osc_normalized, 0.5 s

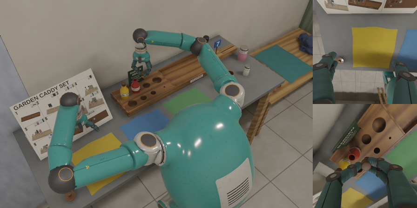R 554 -68 1005, -1 0 -100, -70 -72 0, 13, tips 0 -15 144, 12 15 146, -12 15 146. L 341 393 1024, 1 0 -100, 0 -100 0, 126, tips 0 75 145, 12 -74 147, -12 -74 147. Base. Camera -460 566 2074, 54 -39 -74, -59 -81 0

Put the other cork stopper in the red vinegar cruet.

[0.176, 0.181, -0.100, 0.000, 0.000, 0.000, 1.00, 0.000, 0.000, 0.000, 0.000, 0.000, 0.000, 0.000, 0.000, 0.000, 0.000, 0.000, 0.000, 0.000, 0.000, 0.000, -1.00, 0.000, 0.000, 0.000, 0.000, 0.000, 0.000, 0.000, 0.000, 0.000, 0.000, 0.000, 0.000]
